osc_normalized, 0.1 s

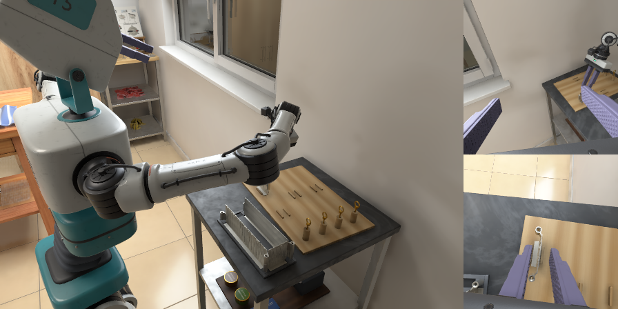R 593 -141 118, 9 38 -92, 98 -22 0, 28. L 376 251 464, 78 -46 -42, -51 -86 -1, 128. Base. Camera -84 -820 719, 53 68 -50, 79 -61 0

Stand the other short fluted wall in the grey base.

[0.001, 0.000, -0.064, 0.000, 0.000, 0.000, 0.61, 0.000, 0.000, 0.000, 0.000, 0.000, 0.000, -1.00, 0.000, 0.000, 0.000]
